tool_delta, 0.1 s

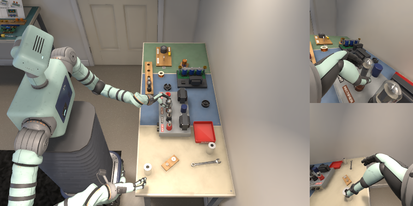R -86 994 349, 28 57 77, 94 0 -34, 81, tips 13 -10 103, 18 89 104, 3 90 105. L 89 1133 847, 80 51 -30, -34 -1 -94, 34, tips 11 -14 104, 17 -61 105, 3 -60 105. Base. Camera 1262, 0 80 60, 100 0 0

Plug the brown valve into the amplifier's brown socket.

R500499499500500500500t500500500 L502501498500500500485t501493499i500504499m500502499 B500500500
